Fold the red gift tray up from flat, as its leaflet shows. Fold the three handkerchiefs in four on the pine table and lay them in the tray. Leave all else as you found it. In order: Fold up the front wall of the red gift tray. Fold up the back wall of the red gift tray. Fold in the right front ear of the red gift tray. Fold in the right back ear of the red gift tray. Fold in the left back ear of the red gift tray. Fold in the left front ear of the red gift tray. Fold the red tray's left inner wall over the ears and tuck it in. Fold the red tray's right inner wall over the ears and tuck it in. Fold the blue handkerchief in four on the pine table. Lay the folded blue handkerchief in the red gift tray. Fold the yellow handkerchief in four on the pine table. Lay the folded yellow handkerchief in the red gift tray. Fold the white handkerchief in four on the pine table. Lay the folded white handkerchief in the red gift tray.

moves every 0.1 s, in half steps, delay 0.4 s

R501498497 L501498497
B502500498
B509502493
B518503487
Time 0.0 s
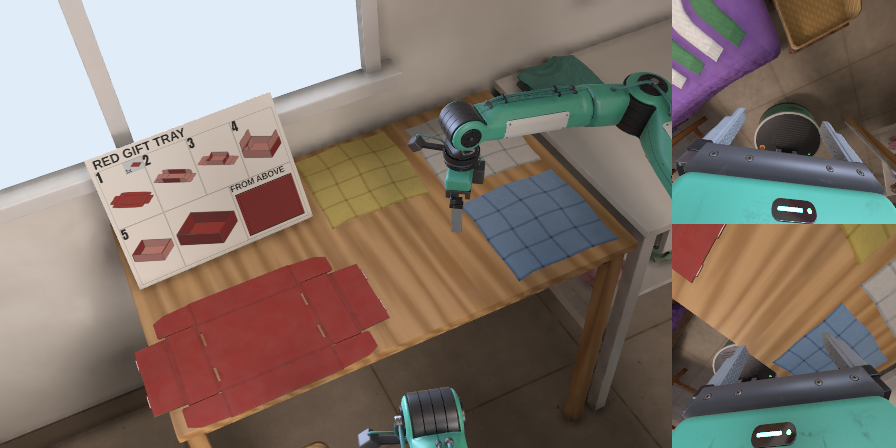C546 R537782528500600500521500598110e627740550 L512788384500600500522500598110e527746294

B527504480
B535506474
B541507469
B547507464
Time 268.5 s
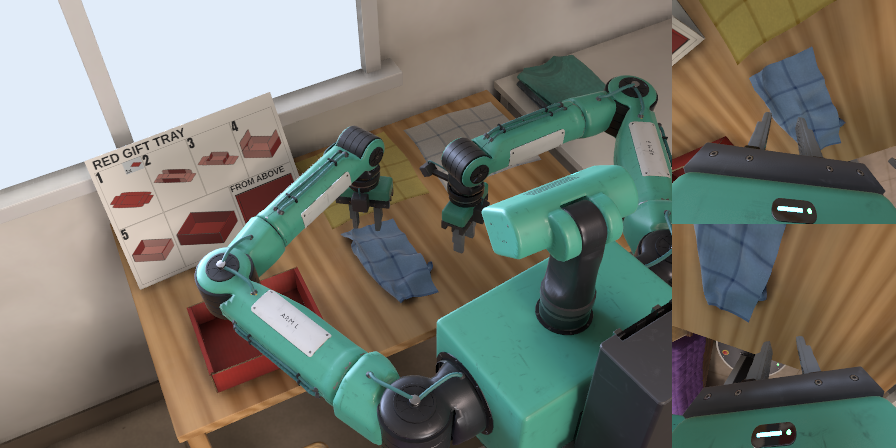C546 R540794517500600500551500586036e623746556 L490795531500600500596500472036e432748460

R528498527500464500500 L538504462500534500500
R528500529500464500500 L540506462500534500500
R528500529500462500500 L540504462500534500500
R528498527500462500500 L538504462500534500500
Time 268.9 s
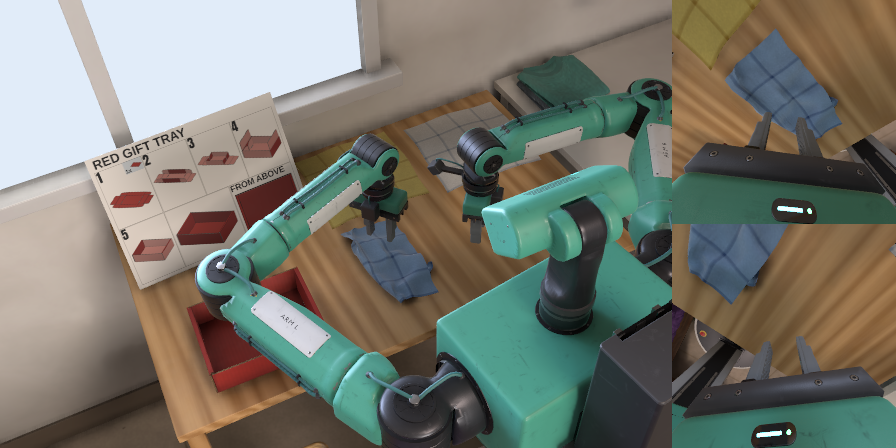C546 R547793523500600500524500597036e633747555 L497796524500600500586500448036e432749460

R528498527502464499500 L538504462499534498500
R527498525502464499500 L538504462499532498500e512500511
R524498522500468500500 L535504466500528500500
R518498517500474500500 L529502472500524500500
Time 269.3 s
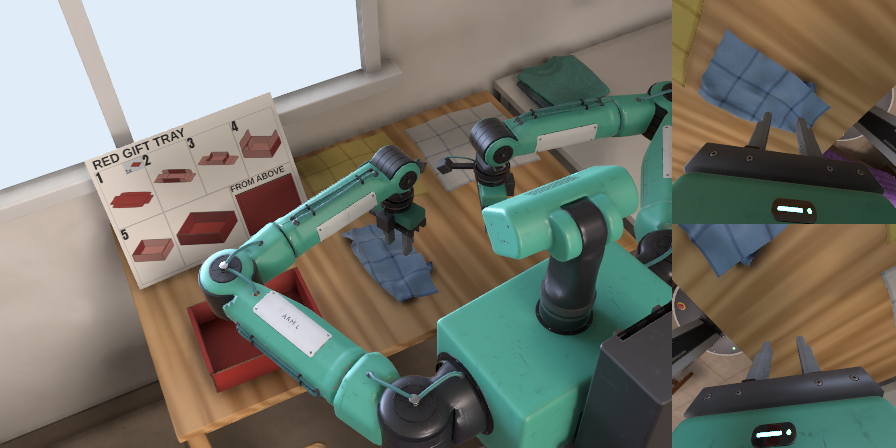C546 R553793529500600500496500600036e642749552 L506797516500600500569500428036e433750461

R513498513502480499500 L520502479500518500500
R509498510502486499500 L513500483500512500500
L505500490500506500500
hold
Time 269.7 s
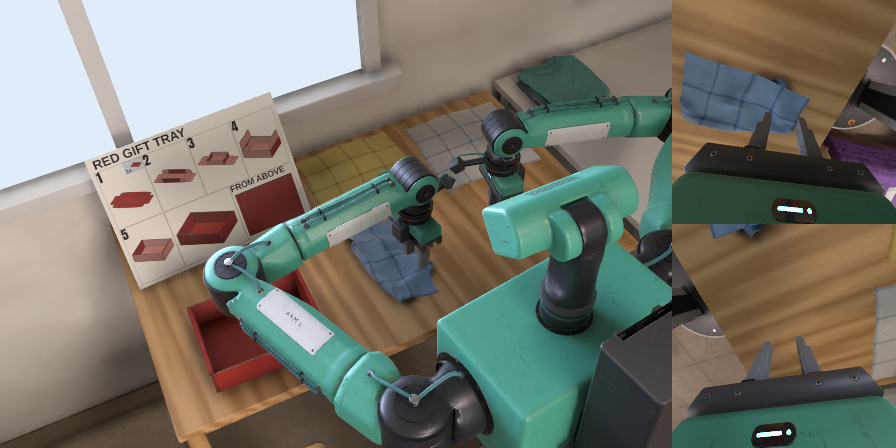C546 R559793535501600500470500595036e649750550 L514798509500600500550500413036e435751463

R499498498
R499498498500500500500 L499498498
hold
L499498498500502500500
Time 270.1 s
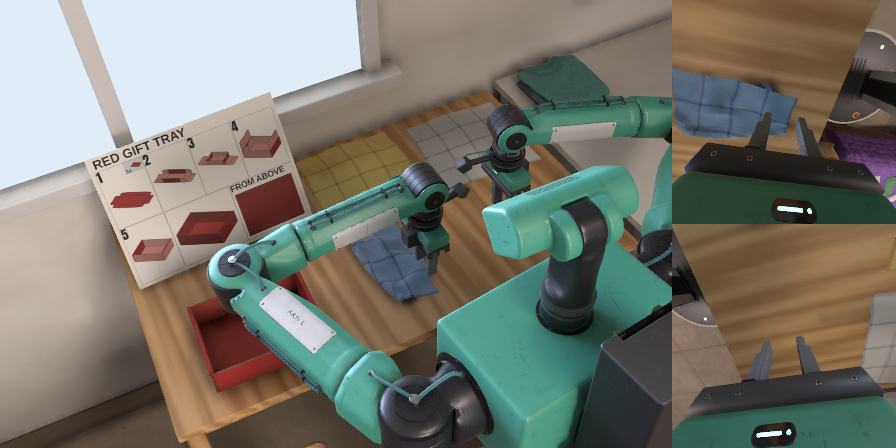C546 R561793538501600501459500591036e652751549 L518799506500600500541500409036e436751464

R498498494500506500500 L496498506500506500500
R494500489500510500500 L492498515500510500500
R489500487500516500500e485494505 L489498525500516500500
R488502483500520500500 L485500532500524500500
R484502478500526500500 L480500542500530500500
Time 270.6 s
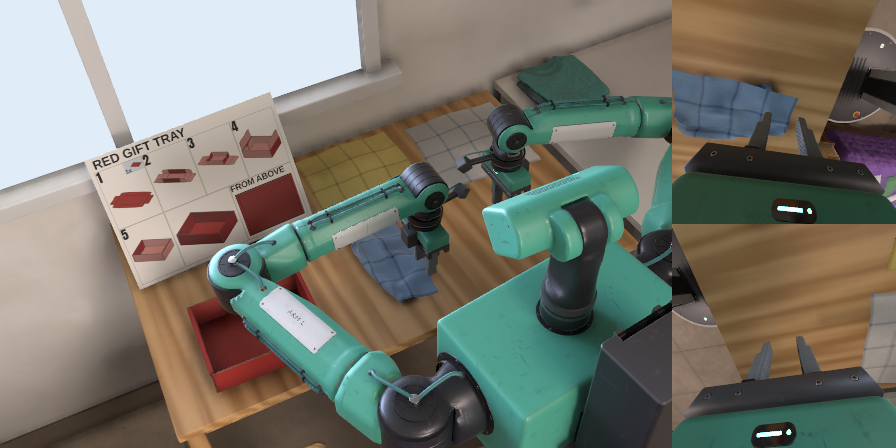C546 R561793538501600500460500592036e652751549 L518799506500600500540500408036e436751464

R483502474500532500500 L476498550502534499500
R481502473500534500500 L475498554502536499500
R481504473500534500500 L475500554500536500500
R476506472500532500500 L477500552500536500500
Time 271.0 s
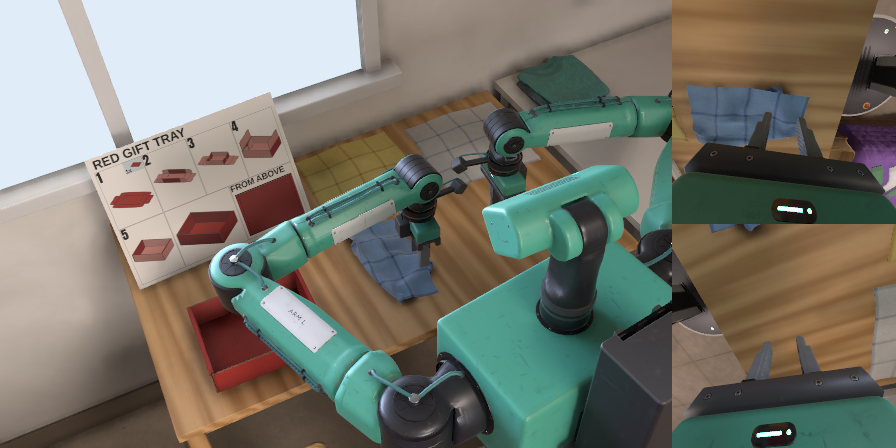C546 R559794535501600500473500596036e650750550 L515799513500600499525499403036e436751465

R474506471500532500500 L477502547502536499500
R469506470500534500500 L481502540503536501500
R469506470500536500500e461496510 L484502535503536501500e510496511
R470506472500536500500 L488502529502536499500e509496508
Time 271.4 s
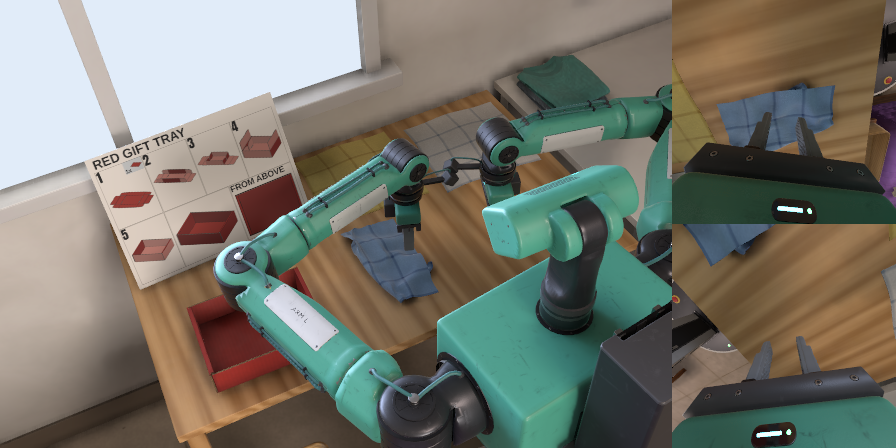C546 R555795530500600500498500600036e645750552 L509799525500600499498499400036e438752467

R469506474500536500500 L489504525502534499500
R467508475500536500500 L490504522500534500500
R467508475500536500500 L490504520500534500500
R466508473501536502500 L492506520502534499500
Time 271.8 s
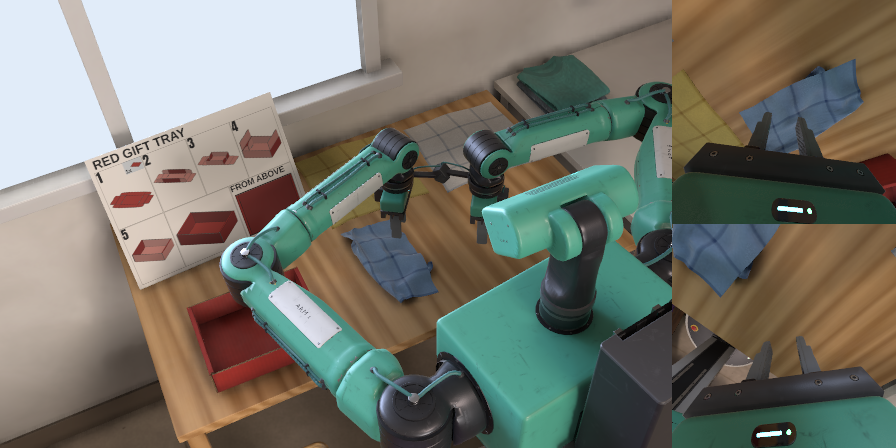C546 R548797524500600500525500597036e636750554 L506800534500600499471499404036e441752469

R463508470501536502500 L492506520503534501500
R462510472500536500500 L493506519501534502500
R462510472500536500500 L493506519500534500500
R464510474500536500500 L491506518502534499500
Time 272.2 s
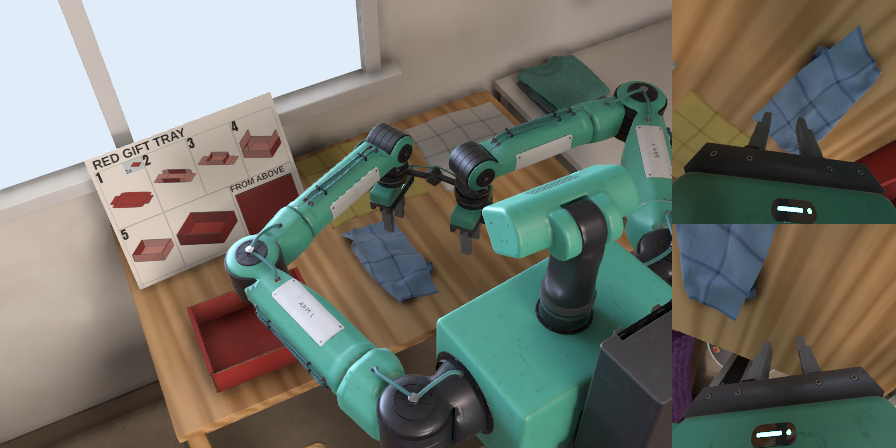C546 R541799518500600500550500586036e627750556 L504801539500600499447499415036e442752470

R467508475500538500500 L492504515502534499500
R469508476500538500500e460496498 L494506514500534500500
R472510478500534500500e461500498 L496508514500534500500e511500507
R467514477500528500500e460510498 L494512514500528500500
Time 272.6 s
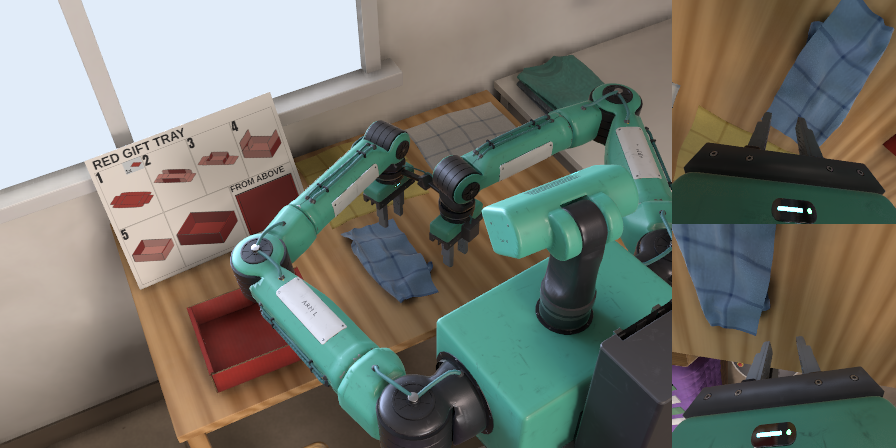C546 R533802513500600500572500569036e615751557 L502803544500600499426499432036e445754472

R464522474500522500500e453516496 L494518514503520501500
R467534477500512500500e459520496 L495532510503512501500
R472538484 L497536505500504500500
R480532490 L500534500
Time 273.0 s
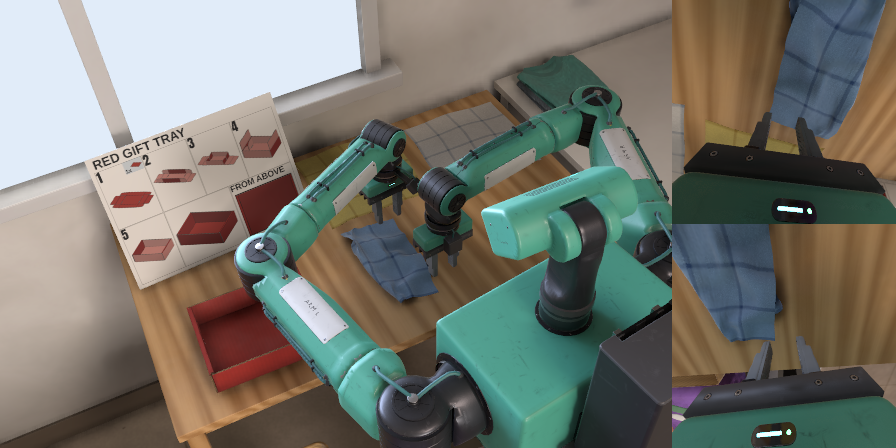C546 R526804508500600500588500547036e606751556 L501805548500600499412500453036e446754473

R487522494 L499522498
R494512494 L501510497
L501502497
hold
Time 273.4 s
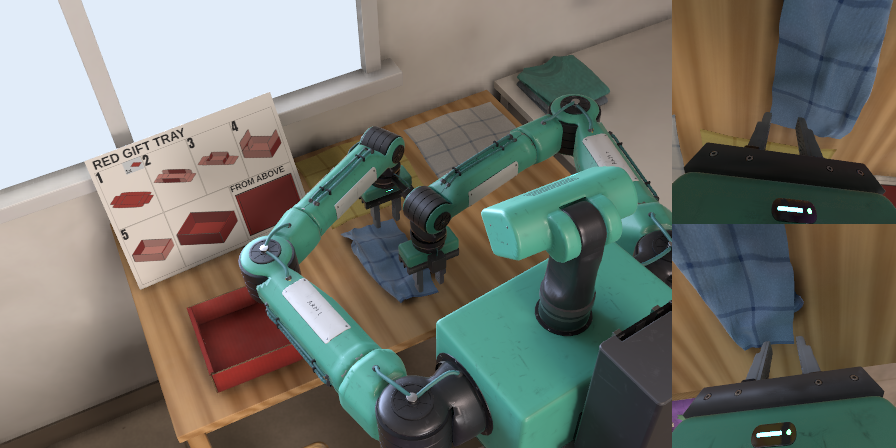C546 R519812504501600500592500540036e597754555 L500812550500600499408500460036e447757474

hold
hold
R498500501 L499500498
R494502502 L499504498
R496504499 L499506498
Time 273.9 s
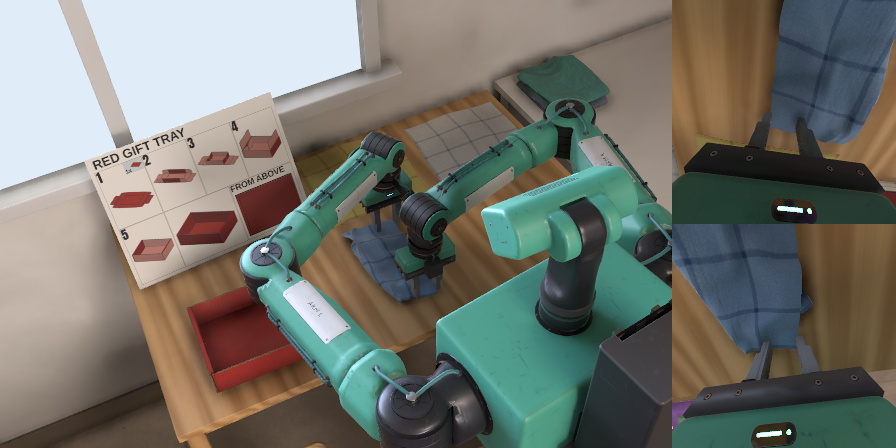C546 R518814503500600500592500540036e595756555 L500814550500600499408499460036e448759474

R497504499 L499504498
R499504498 L501504497
R499504498 L501504497
R502504499 L501506497
R500504500
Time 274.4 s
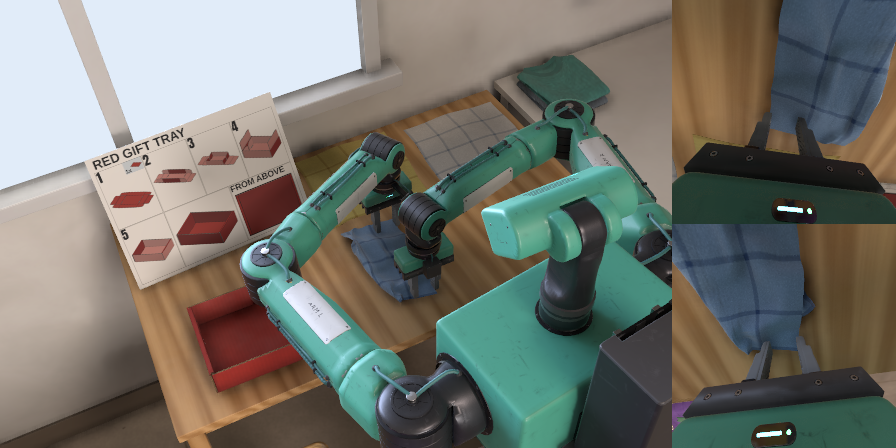C546 R517815504500600500592500540036e594757555 L500815550500600499408499460036e448760474

R500506500
L499504498
R502504499
R500504500500500500492 L499506498500500500492
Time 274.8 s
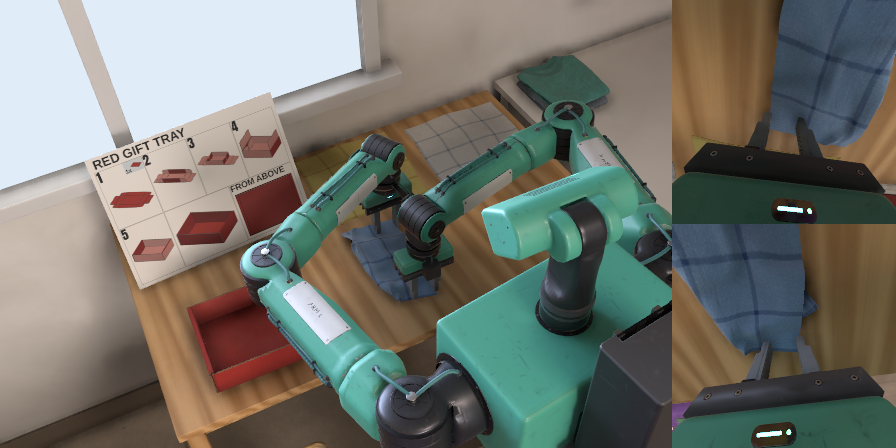C546 R517816504500600500592500540036e594757555 L500816550500600500408499460036e448760474

hold
R499504498 L499504498
hold
R499504498500500500496 L499504498500500500495
hold
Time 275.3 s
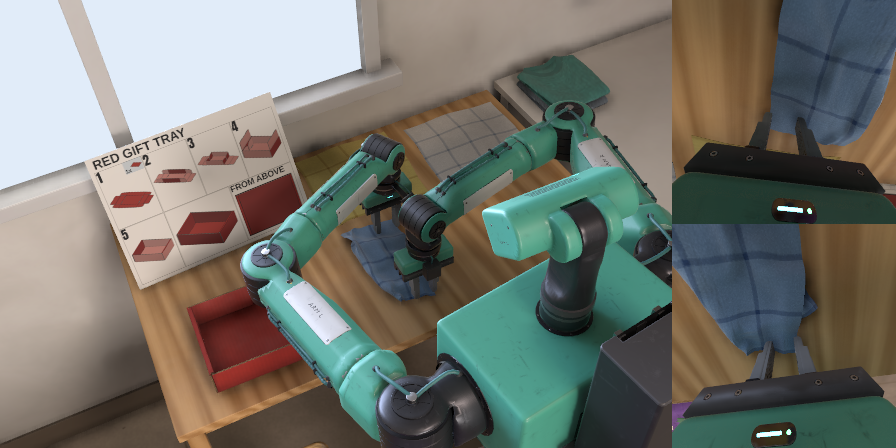C546 R517816504500600500591500540028e594758555 L500816550499600500408499460028e448760474

R499502498500500500493 L499504498502500499494
hold
R499504498499500498495 L497504497500500500494
R499504498
